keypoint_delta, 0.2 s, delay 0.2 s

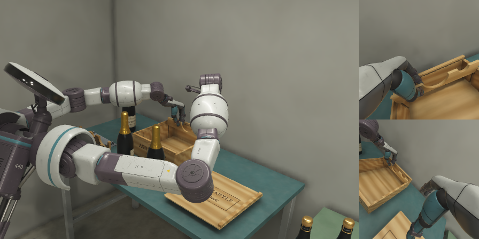R 171 613 1456, 0 100 0, 40 0 91, 119, tips 21 -14 152, 30 130 154, 6 130 155. L 32 789 1859, 20 98 -10, -65 5 -75, 3, tips 22 -45 153, 30 -68 155, 6 -68 154. Base. Camera 930, 2 38 92, 100 -4 0

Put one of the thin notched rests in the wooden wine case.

R500500500 L498520501507500507501500500t502489496i499506498m500503499 B500500500
